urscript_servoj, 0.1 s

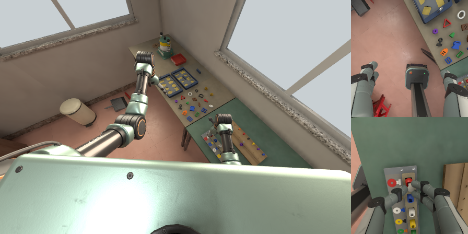R joints -2 0 89 -3 -85 57, 416 -246 59, 4 -4 -100, 55 -84 6, 6, tips 0 -12 146, 12 11 146, -12 11 146. L joints 38 -9 70 -8 -108 93, 598 165 261, 0 0 -100, 0 -100 0, 126, tips 0 75 145, 12 -74 147, -12 -74 147. Torso joints 890. Base. Camera 118 3 852, 47 2 -88, 5 -100 0
servoj([-0.0279, -0.0048, 1.5521, -0.0491, -1.4867, 0.9945]) # right
rq_move(243) # right
set_thumb([0.000, -0.012, 0.146]) # right
set_index([0.012, 0.011, 0.146]) # right
set_middle([-0.012, 0.011, 0.146]) # right
servoj([0.6589, -0.1594, 1.2232, -0.1324, -1.8853, 1.6278]) # left
rq_move(0) # left
set_thumb([0.000, 0.075, 0.145]) # left
set_index([0.012, -0.074, 0.147]) # left
set_middle([-0.012, -0.074, 0.147]) # left
set_torso([0.890])
set_base([0.000, 0.000, 0.0000])

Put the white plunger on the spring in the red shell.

servoj([-0.0257, -0.0071, 1.5309, -0.0515, -1.4675, 0.9957]) # right
rq_move(247) # right
set_thumb([0.000, -0.011, 0.145]) # right
set_index([0.012, 0.010, 0.146]) # right
set_middle([-0.012, 0.009, 0.146]) # right
set_base([0.000, 0.000, -0.0001])
